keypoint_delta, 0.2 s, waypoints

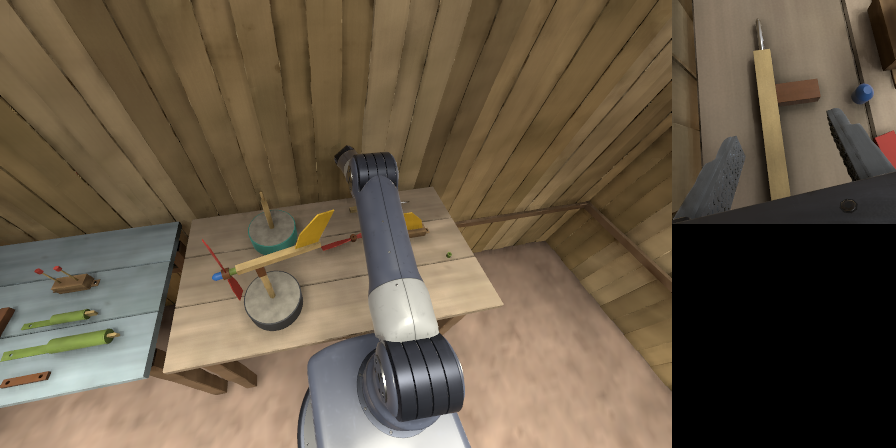R 163 733 714, 56 83 2, 28 -17 -94, 66. Base. Head -12 52. Camera 809, 0 78 62, 100 0 0

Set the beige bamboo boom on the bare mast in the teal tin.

R505524508501492515490512509 B500500500
